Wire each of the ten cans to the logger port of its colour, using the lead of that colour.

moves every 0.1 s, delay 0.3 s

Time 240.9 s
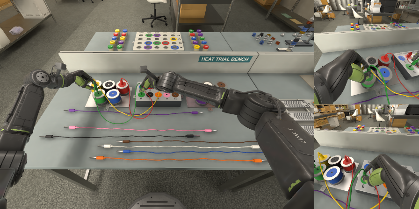C550 R481621378438578507509498600002t514534624i517558626m507545563r490543556l478542551e574576309 L424617379561579508509504400004t514468624i516444625m507455563r490458556l478458551e399596276 E500550

R501503499t503513496i501487495 L501502498t501486496i502512496r500499500
R501507499t504514496i502486495 L501507498i502513496
R502510499 L501510499
R502513499t503518494i503484494 L501511499t502485495i503515494
Rt502521493i503481492 L501510499t502482494i504518492
R500506499499500500500t502523491i503478490 Lt502479493i504521491
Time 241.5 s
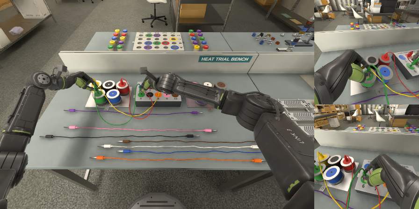C550 R481622379438578507509498600002t515534625i516558626m507545563r490543556l478542551e573577309 L424618379561578509509505400003t514467624i516444626m507455563r490457556l478458551e399597276 E500550

Rt502526489i503475488 Lt502476491i502523490
Rt502528487i503473486 Lt502473489i502525487
Rt503529487i505472486 Lt504471488i506528486
R501504498t502523491i504479490 Lt502478491i504522490
R501501498t500508498i501493498 L501501498t500492498i501507498
